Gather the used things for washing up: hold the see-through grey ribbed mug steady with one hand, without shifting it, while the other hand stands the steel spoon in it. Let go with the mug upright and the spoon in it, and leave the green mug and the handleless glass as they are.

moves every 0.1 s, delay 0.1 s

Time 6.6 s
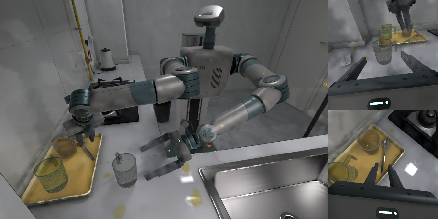C531 R416620388468589533572500569034e519552389 L480623363409534477475500597128e613567411

hold
Le501507499
hold
hold
Re498503499 Le499505500
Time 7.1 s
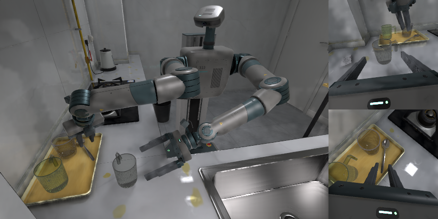C531 R416620388468589533572500569034e519552389 L480623363409534477475500597128e614569410

hold
L501499501
hold
Re499503500 Le499506500
hold
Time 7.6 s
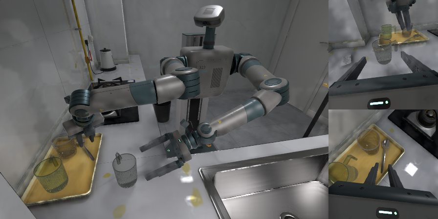C531 R416620388468589533572500569034e519552389 L480623363409534477475500597128e615570410

hold
hold
Re499503499 Le500506500
hold
R501499502 L500500501
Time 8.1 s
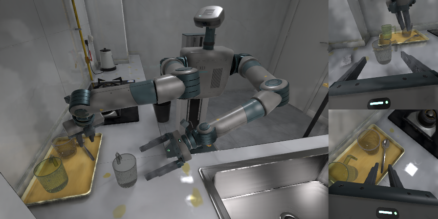C531 R416620388468589533572500569034e519552389 L480623363409534477475500597128e615572410

R500502503 L497502500
R498507505501501501500 L492504499
R495517507503501502500 L484508497e481518504
R493525510504501503500 L477511494
R491530511505500504500 L472514493
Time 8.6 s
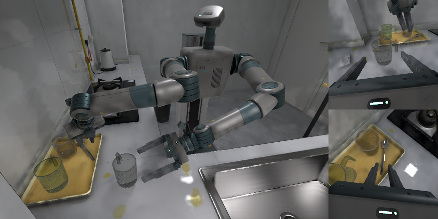C531 R415624390468588535573500568034e518555389 L476626361409534477475500597128e612575411

R492531511504500504500e497531497 L471513493
R494528509503500504500e497526498 L473510495
R496525506 L478506497499500500500
R498520504 L484504499e479523510
R500515502 L491502499e487525508
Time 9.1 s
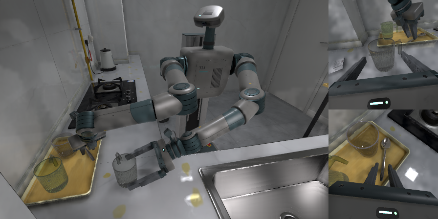C531 R411638393463584540573500568034e518566388 L464631358409535477476500597128e597584415

R501510502 Le495521506
R501507501 L501500499
hold
R500500501500500500500 L501498501
hold
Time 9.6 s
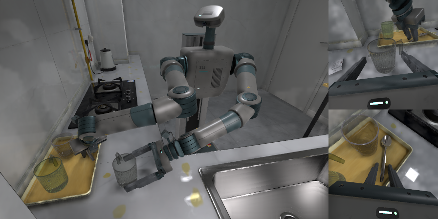C531 R411642393463584540573500568034e517569388 L462632357409535477475500597128e595590416

L500499502500500500472
hold
hold
hold
R501500501500500500466 L501498501500500500475
hold
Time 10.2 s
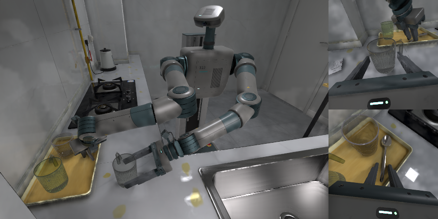C531 R411642393463584540573500568034e517569388 L462632358409535477475500597100e595590416

hold
hold
L501498502500500500491
R501500502
hold
hold
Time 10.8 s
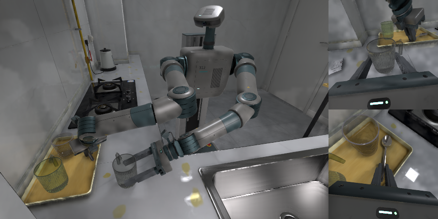C531 R411642393463584540573500568011e517570388 L462632358409535477476500597082e595590416

R501495501
R502488500498501499500
R504473496496502499500
R506460493494503498500
R510449489492504498500
R512443485490505497500
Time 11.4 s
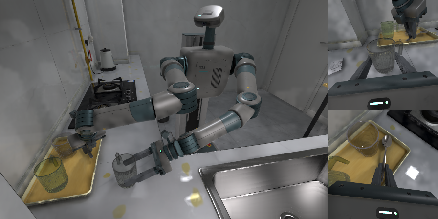C531 R412635392465586537574502567011e518563388 L462632358409535477476500597082e595589416

R517442480488506496500
R521444476486508495500e501450510
R526447472484508495500e505454511
R530450469483509495500e508456513
R535454467483508495500e512463513
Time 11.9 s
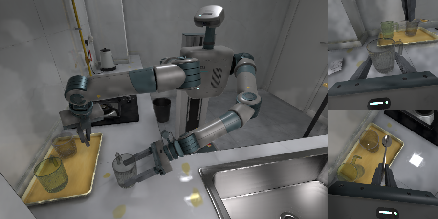C531 R420610382474594523581509558011e519542392 L462632358409535477476500597082e595589416

R539458464483509494500 L501498501
R541462463482509494500
R543465462482509494500
R545469463481509494500
R546472464481509494500
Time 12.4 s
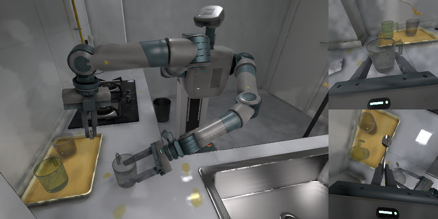C531 R437592366484599499589515543011e527527398 L462632357409535477476500597082e595590416

R545477467481510493500
R542480469481510493500
R537484474481510493500e525488514
R533487479480509494500
R527490486480509494500
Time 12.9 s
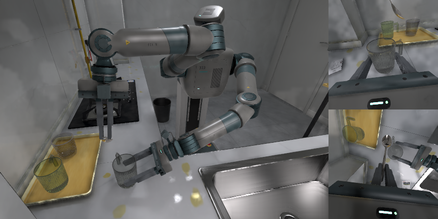C531 R456582351492596473596515524011e540520405 L462632357409535477476500597082e595590416

R522492492481510494500
R514494498483509494500
R508496502485508495500
R504498504489506497500
R502498504493504498500
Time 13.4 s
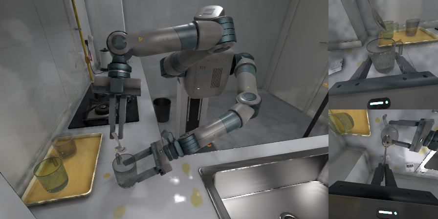C531 R465579347495585447599510506011e549516411 L462632357409535477476500597082e595590416

R501498503496502499500
hold
hold
hold
R501503501
